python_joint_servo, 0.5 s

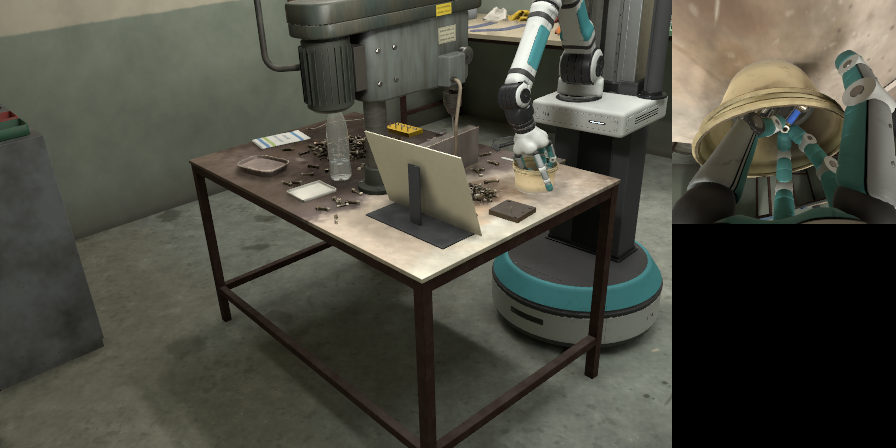R joints -11 27 111 17 57 -155, 472 145 42, -29 19 -94, -86 38 34, 6, tips 0 -11 147, 89 -29 145, 7 10 147, -6 9 146, -89 -29 145. Torso joints 514. Base. Camera 1956 1125 728, -54 -73 -42, -77 63 -9
arm.servo_j([-0.194, 0.477, 1.946, 0.298, 0.997, -2.712])
arm.gripper.move(0.006)
arm.move_thumb(0.000, -0.011, 0.147)
arm.move_index(0.089, -0.029, 0.145)
arm.move_middle(0.007, 0.010, 0.147)
arm.move_ring(-0.006, 0.009, 0.146)
arm.move_little(-0.089, -0.029, 0.145)
torso.move(0.514)
base.move(0.000, 0.000, 0.000)

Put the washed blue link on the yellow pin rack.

arm.servo_j([-0.302, 0.253, 2.062, 0.018, 0.834, -2.422])
arm.gripper.move(0.000)
arm.move_thumb(0.000, 0.002, 0.140)
arm.move_middle(0.000, 0.000, 0.140)
arm.move_ring(0.000, 0.002, 0.141)
